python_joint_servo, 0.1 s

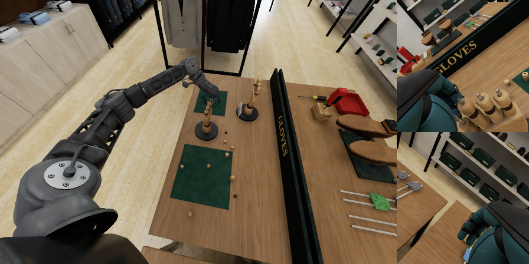R joints 36 106 -28 131 -110 78 -103, 422 -458 1123, 0 1 -100, 76 -65 0, 56, tips 15 11 124, 24 82 125, 6 82 125, -10 41 66. L joints 45 60 -37 68 98 -72 -58, 591 470 949, 1 -2 -100, -63 78 -3, 27, tips 14 -26 124, 24 -68 125, 6 -68 125, -10 -40 64. Torso joints 369. Base. Head 53 56. Camera 203 57 1521, 33 45 -83, 80 -60 0
right.servo_j([0.634, 1.844, -0.490, 2.279, -1.919, 1.365, -1.798])
right.gripper.move(0.056)
right.move_thumb(0.015, 0.011, 0.124)
right.move_index(0.024, 0.082, 0.125)
right.move_middle(0.006, 0.082, 0.125)
right.move_ring(-0.010, 0.041, 0.066)
left.servo_j([0.790, 1.042, -0.637, 1.179, 1.712, -1.250, -1.016])
left.gripper.move(0.027)
left.move_thumb(0.014, -0.026, 0.124)
left.move_index(0.024, -0.068, 0.125)
left.move_middle(0.006, -0.068, 0.125)
left.move_ring(-0.010, -0.040, 0.064)
torso.move(0.369)
base.move(0.000, 0.000, 0.000)
head.move(0.926, 0.979)

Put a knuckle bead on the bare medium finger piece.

left.servo_j([0.837, 1.063, -0.624, 1.212, 1.705, -1.304, -0.966])
left.gripper.move(0.021)
left.move_thumb(0.015, -0.033, 0.123)
left.move_index(0.024, -0.066, 0.125)
left.move_middle(0.006, -0.066, 0.124)
left.move_ring(-0.010, -0.040, 0.066)
